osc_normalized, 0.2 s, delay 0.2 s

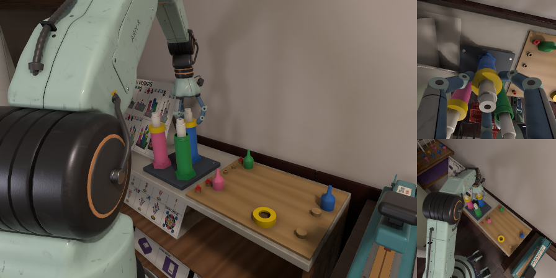R 393 445 166, 0 0 -100, -13 -99 0, 49, tips 0 -32 146, 29 16 146, -28 17 146. Base. Camera -22 -268 448, 52 75 -40, 81 -59 -5

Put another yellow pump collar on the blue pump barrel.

[0.000, 0.000, 0.000, 0.002, 0.001, -0.086, 0.28, 0.000, -0.068, 0.017, 0.085, 0.055, 0.024, -0.081, 0.042, 0.023, 0.000, 0.000, 0.000]
